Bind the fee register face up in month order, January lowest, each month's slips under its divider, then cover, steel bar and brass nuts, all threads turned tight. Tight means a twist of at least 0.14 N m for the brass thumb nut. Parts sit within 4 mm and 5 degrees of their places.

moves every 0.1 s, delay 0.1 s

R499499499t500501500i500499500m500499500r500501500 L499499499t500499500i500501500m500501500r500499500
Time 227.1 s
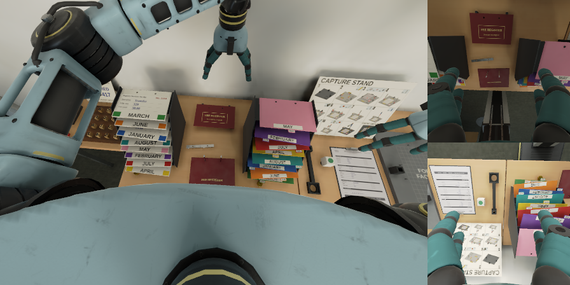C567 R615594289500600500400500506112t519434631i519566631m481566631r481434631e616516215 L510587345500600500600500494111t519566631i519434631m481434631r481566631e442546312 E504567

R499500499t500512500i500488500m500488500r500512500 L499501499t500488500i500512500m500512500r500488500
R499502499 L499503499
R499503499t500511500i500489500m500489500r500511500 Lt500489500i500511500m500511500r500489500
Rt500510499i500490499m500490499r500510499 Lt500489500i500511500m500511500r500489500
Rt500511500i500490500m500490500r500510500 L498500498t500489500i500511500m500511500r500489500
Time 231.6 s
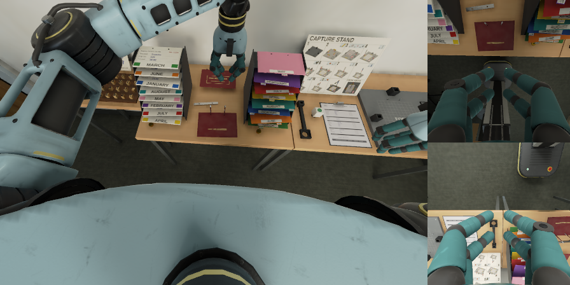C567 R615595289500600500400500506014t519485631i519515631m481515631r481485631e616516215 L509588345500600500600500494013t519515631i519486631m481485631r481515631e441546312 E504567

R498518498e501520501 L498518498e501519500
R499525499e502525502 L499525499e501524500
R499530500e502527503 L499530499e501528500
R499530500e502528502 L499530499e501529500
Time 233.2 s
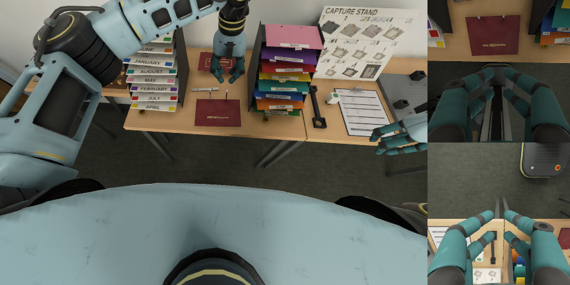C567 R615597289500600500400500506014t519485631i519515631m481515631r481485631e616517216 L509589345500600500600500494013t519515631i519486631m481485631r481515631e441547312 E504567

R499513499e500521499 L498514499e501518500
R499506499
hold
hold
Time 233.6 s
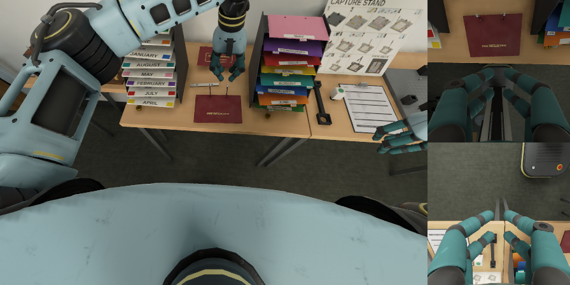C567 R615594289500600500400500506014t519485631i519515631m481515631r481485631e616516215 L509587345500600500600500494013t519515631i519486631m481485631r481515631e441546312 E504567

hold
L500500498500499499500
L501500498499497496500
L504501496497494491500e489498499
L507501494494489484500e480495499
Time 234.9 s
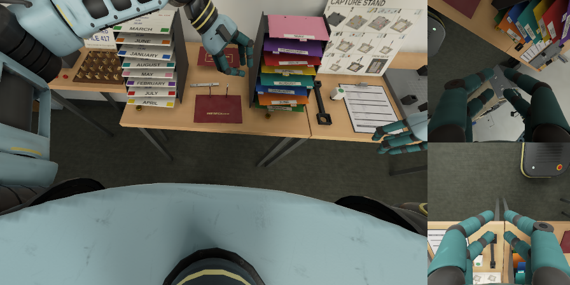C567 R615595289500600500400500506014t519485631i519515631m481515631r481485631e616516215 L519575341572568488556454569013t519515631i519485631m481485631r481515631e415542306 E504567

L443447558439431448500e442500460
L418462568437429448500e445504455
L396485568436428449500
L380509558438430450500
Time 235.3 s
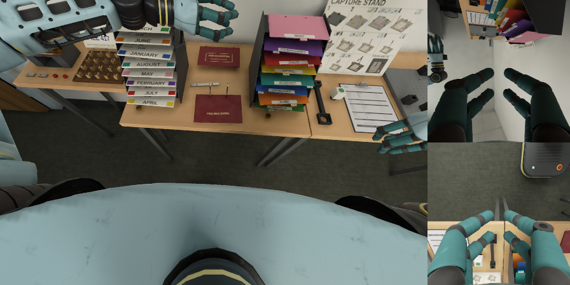C567 R615594289500600500400500506014t519485631i519515631m481515631r481485631e616516215 L504555360593519530468510594013t519515631i519485631m481485631r481515631e395540294 E504567

L374532540441432452500
L377550518446436457500
L389561497451442463500
L406563481457450469500
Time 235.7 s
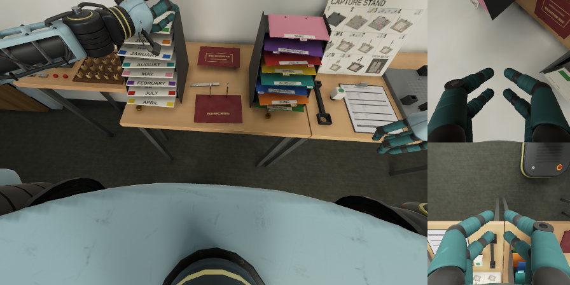C567 R615595289500600500400500506014t519485631i519515631m481515631r481485631e616516216 L463562377553517583447583517013t519515631i519485631m481485631r481515631e381543277 E504567

L427557472464458475500
L447546470472468482500
L466533476480478488500
L482518485489487494500
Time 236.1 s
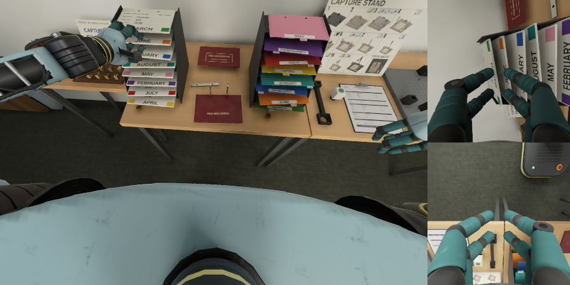C567 R615595289500600500400500506014t519485631i519515631m481515631r481485631e617517216 L434583370518545588484589458013t519515631i519485631m481485631r481515631e376547264 E504567

hold
L498502497498498500500
hold
hold
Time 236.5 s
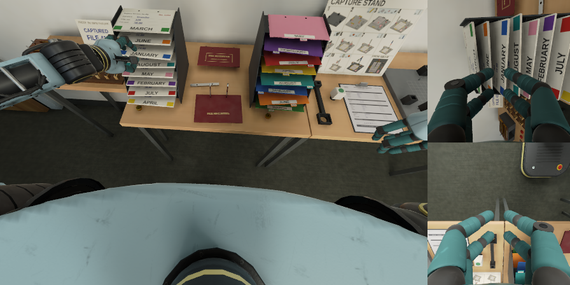C567 R615595289500600500400500506014t519485631i519515631m481515631r481485631e616517216 L429588367511553584494585448013t519515631i519485631m481485631r481515631e375548262 E504567

hold
R500500499
R502502500501503499500
R504506502501507497500e503504502
R507511504502512494500e506508504
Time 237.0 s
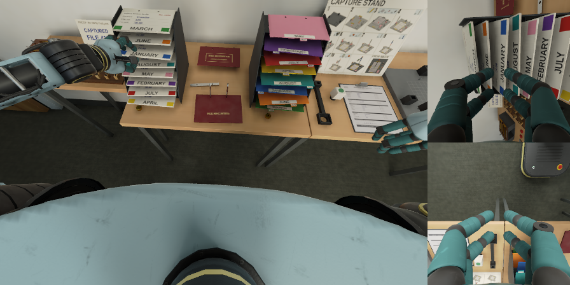C567 R615595289500600500400500507014t519485631i519515631m481515631r481485631e616517216 L429588367510553584493585447013t519515631i519485631m481485631r481515631e375548262 E504567

R509516507503516492500e509513506
R511520511506521490500e510516507
R512524515509525489500e511519509
R511525520513528489500e512522511
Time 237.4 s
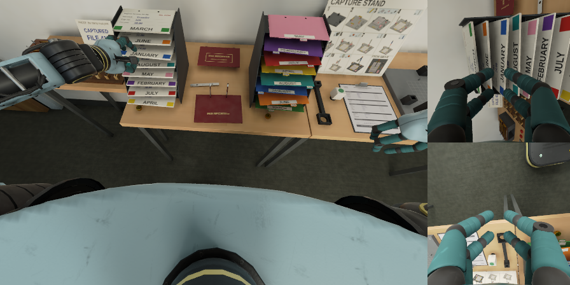C567 R619600291508600502403508524014t519485631i519515631m481515631r481485631e619520218 L429588367511553584493585447013t519515631i519485631m481485631r481515631e375548262 E504567

R508526525517530489500e513526512
R503525531522532491500e512527516
R496524536527532493500e511529518
R489521541531532497500e511530518
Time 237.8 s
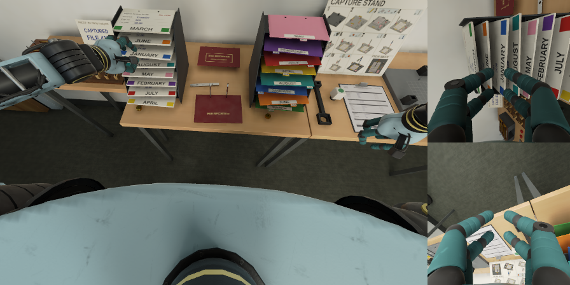C567 R622609300524596514419512558014t519485631i519515631m481515631r481485631e623529222 L429588367510553584493585447013t519515631i519485631m481485631r481515631e375548262 E504567

R481517545535530502500e509532520
R472512547538527507500
R463508547539523512500
R456502545539520517500
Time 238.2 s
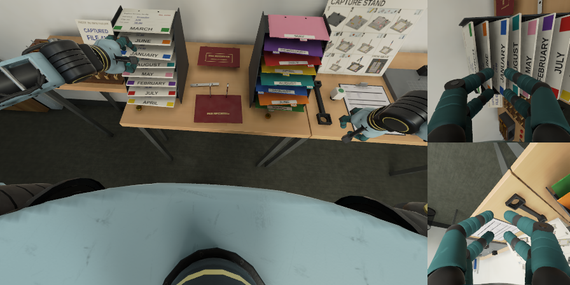C567 R617616316533586538446484583014t519485631i519515631m481515631r481485631e627540229 L429588367510553584493585447013t519515631i519485631m481485631r481515631e375548262 E504567

R450498541537516521500
R447494536535512524500
R447492530531508525500
R449490524527505525500
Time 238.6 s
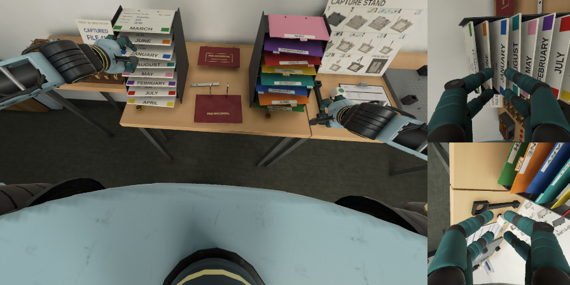C567 R602616331528570566473440575014t519485631i519515631m481515631r481485631e628549237 L429588366510553584493585447013t519515631i519485631m481485631r481515631e375548262 E504567

R454490519522503523500
R461490514517501520500e498513513
R470492509513500516500e498508510
R480493505509500511500
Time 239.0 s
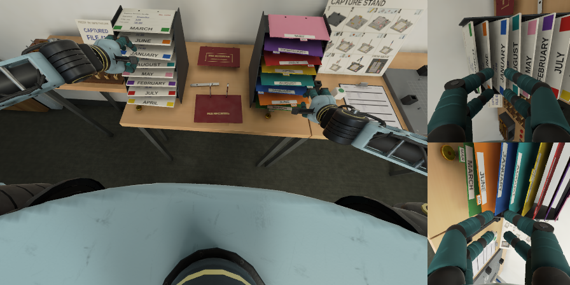C567 R585612339514555582497417556014t519485631i519515631m481515631r481485631e627556242 L429588366510553584493585447013t519515631i519485631m481485631r481515631e375548262 E504567

R489497501
hold
hold
hold
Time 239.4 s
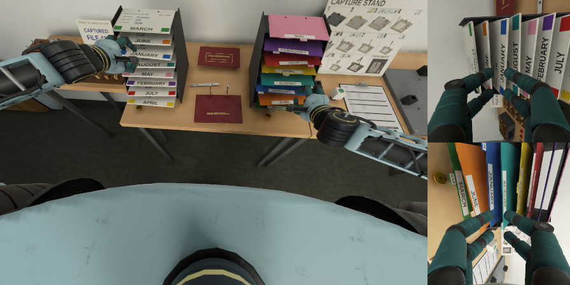C567 R580611341510550586505413550014t519485631i519515631m481515631r481485631e627557243 L429588366510553584493585447013t519515631i519485631m481485631r481515631e375548262 E504567

hold
hold
hold
R501499499
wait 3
R500504501t500501500i500499500m500499500r500501500 L500504501t500502500i500498500m500498500r500502500
R499510503 L500511504
R498522507500501501500 L500524508m500499500
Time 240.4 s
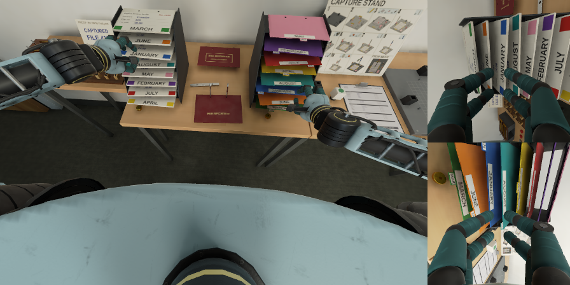C567 R580611341509550586505413550014t519485631i519515631m481515631r481485631e627557243 L429588367510553584493585447014t519515631i519485631m481485631r481515631e375548262 E504567

R498532511 L499534513e505501518
R498537516 L499538519e508501524
R499536520 L500535522500501500500e511500527
R499527519 L501525521
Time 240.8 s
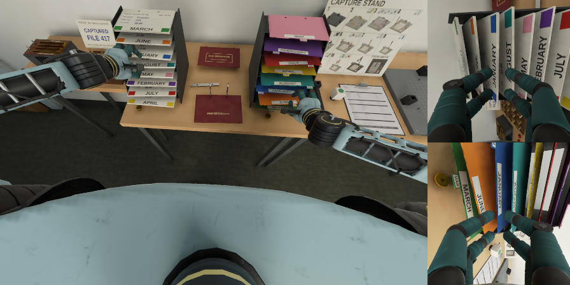C567 R580621345510550586506413550012t519486631i519514631m481514631r481486631e625564248 L429598371510553584493585447017t519517631i519483631m481483631r481517631e377548268 E504567

R500515515 L501513517
R500506508 L501504509
R500501503
hold
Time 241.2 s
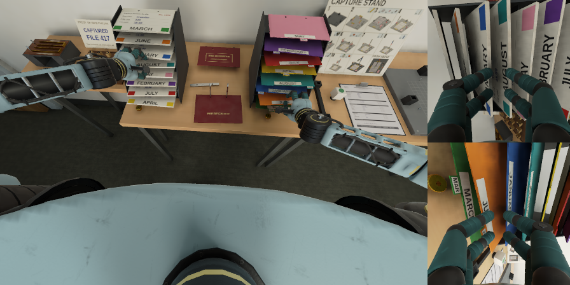C567 R579628350510550586506413550012t519486631i519514631m481514631r481486631e622569252 L429605377511553584493585447017t519517631i519483631m481484631r481517631e380548274 E504567

hold
hold
hold
hold
hold
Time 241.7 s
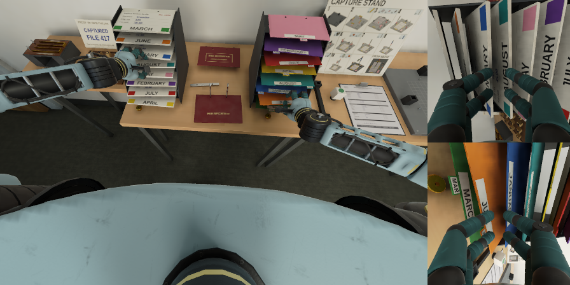C567 R579628351510550586506413550012t519486631i519514631m481514631r481486631e622569253 L429605378511553584493585447017t519517631i519483631m481484631r481517631e380548274 E504567

L501499499
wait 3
L500500503
L501500507
L501499512
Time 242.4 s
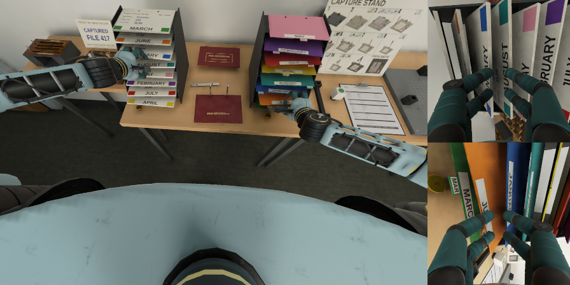C567 R579628351510550586506413550012t519486631i519514631m481514631r481486631e622569253 L430605378511553584493585447017t519517631i519483631m481484631r481517631e380548275 E504567

L502499514
L502499516
L502499516
L502499514
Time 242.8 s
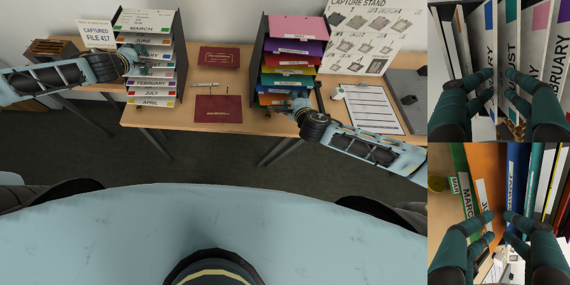C567 R579628351510550586506413550012t519486631i519514631m481514631r481486631e622569253 L430605383511553584493585447017t519517631i519483631m481484631r481517631e382548279 E504567

L501499511
L500499506
hold
hold
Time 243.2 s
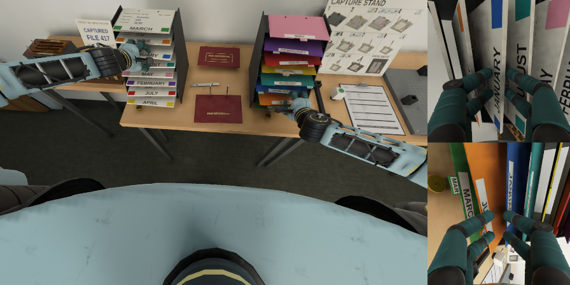C567 R579628351510550586506413550012t519486631i519514631m481514631r481486631e622569252 L430605388511553584493585447017t519517631i519483631m481484631r481517631e384548282 E504567

Lt500494500i500506500m500505500r500495500
hold
Lt500494500m500505500r500495500
Lt500494500i500506500m500505500r500495500
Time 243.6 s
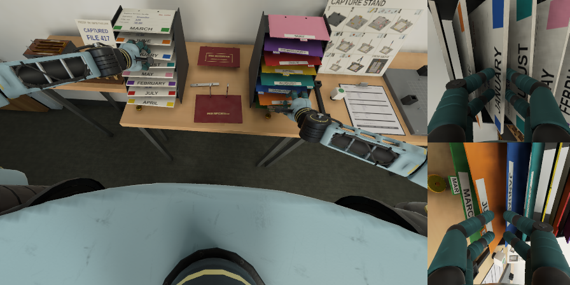C567 R579628351510550586506413550012t519486631i519514631m481514631r481486631e622569252 L430605388511553584493585447008t519512632i519487632m481487631r481513631e384548282 E504567

Lt500499500i500501500m500501500r500495500
Lt500498499i500503499m500502500r500499500
Lt500491496i500513494m500512495r500489495
Lt500485492i500523488m500522489r500480489
Lt500481490i500529484m500527484r500474485
Li500527485
L500500499m500525486
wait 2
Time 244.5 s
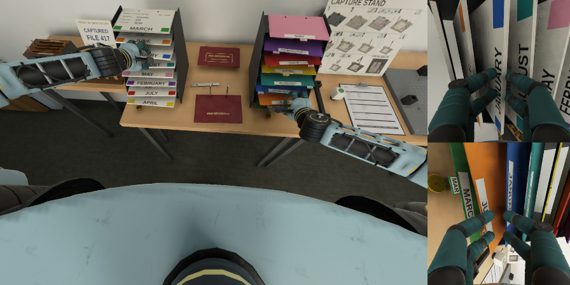C567 R579628351510550586506413550012t519486631i519514631m481514631r481486631e622569253 L430605388511553584493585448002t519509631i519490631m481491630r481509630e384548282 E504567

L500500496502499499500
L500500492505499499500
L499500484510499499500
L499499478515499498500
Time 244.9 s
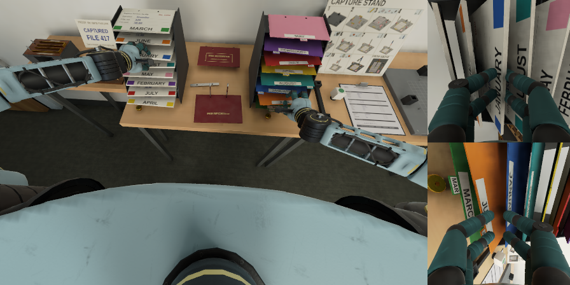C567 R579628351510550586506413550012t519486631i519514631m481514631r481486631e622569252 L431605387511549586494587451002t519509631i519491631m481491630r481509630e384549281 E504567

L499499472520499498500
L499498469523498497500
L500497464523498497500
L500496459523498497500
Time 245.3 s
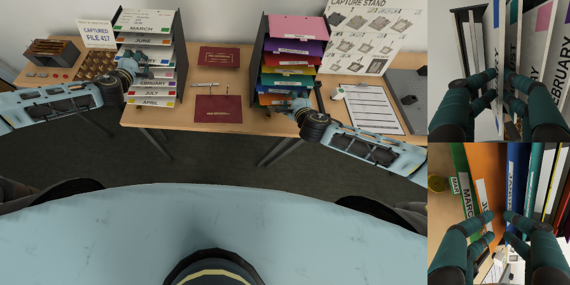C567 R579628351510550586506413550012t519486631i519514631m481514631r481486631e622569253 L430604378510528595497596472001t519507630i519490631m481490630r481507630e380555273 E504567

L500496452520498498500t500486493i500527484m500526485r500479488
L502496447516498498500
L513498449512498498500e496502490
L527501455509498499500i500528483m500527484r500481490
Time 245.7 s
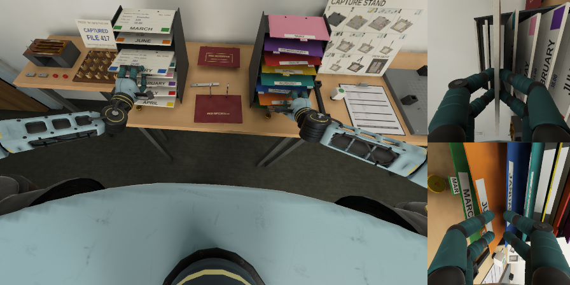C567 R579628351510550586506413550012t519486631i519514631m481514631r481486631e622569253 L430603361508507599499600493000t519505628i519490631m481490631r481506628e377558265 E504567

L545503467t500489495i500529482m500528483r500483491
L559505477505498500500
L566505480504498500500
L568505478504498500500e539537545
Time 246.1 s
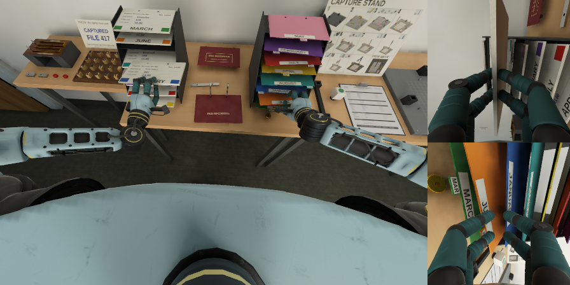C567 R579628351510550586506413550012t519486631i519514631m481514631r481486631e622569253 L446604351506500600500600500000t519505628i519489632m481490631r481505628e380563271 E504567

L567505476504499500500e546537542
L567507477504499500500e552538538
L567512483504499500500e558540532
L567516490503499499500t500490496m500529482e563539525
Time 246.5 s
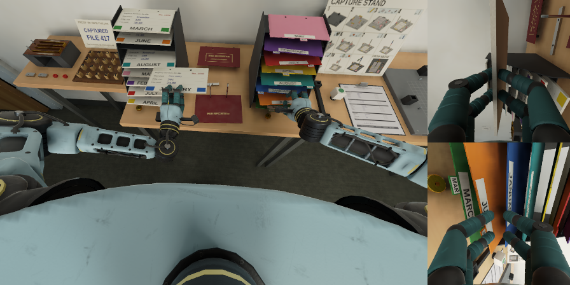C567 R579628351510550586506413550012t519486631i519514631m481514631r481486631e622569253 L469606343504496600500600504000t519505628i519489632m481490631r481505628e395576285 E504567

L566521499e565535519
L564524505502500499500i500530481r500484492e565530512
L558527510501500500500e561525506
L550527511501500500500e554519501
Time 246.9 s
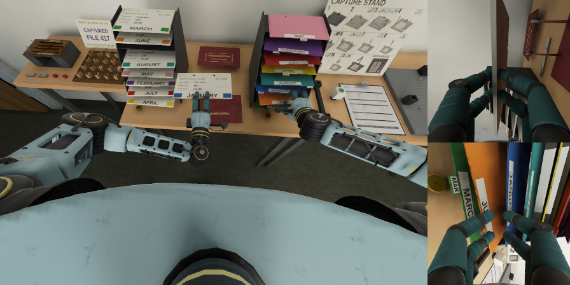C567 R579628351510550586506413550012t519486631i519514631m481514631r481486631e622569253 L492614343502492600501600508000t519505628i519490631m481490631r481505628e417589293 E504567

L536524510
L522518506
L510511503
hold
